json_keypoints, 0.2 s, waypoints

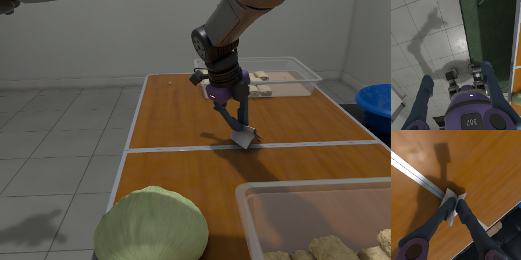R 313 -614 54, 20 -29 -94, 52 -78 35, 2. L 524 -9 286, 0 0 -100, 0 -100 0, 100. Camera -367 -487 370, 90 -4 -44, -5 -100 -2
{"right": {"points": [289.5, -578.9, 166.0, 307.4, -605.5, 49.8, 318.9, -622.9, 57.7]}, "left": {"points": [523.5, -9.1, 406.4, 523.6, -69.1, 286.3, 523.6, 50.9, 286.4]}}

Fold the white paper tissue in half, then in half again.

{"right": {"points": [283.5, -569.0, 160.4, 311.2, -611.4, 50.9, 322.5, -628.2, 62.8]}, "left": {"points": [523.5, -9.1, 406.3, 523.6, -69.1, 286.3, 523.6, 50.9, 286.2]}}
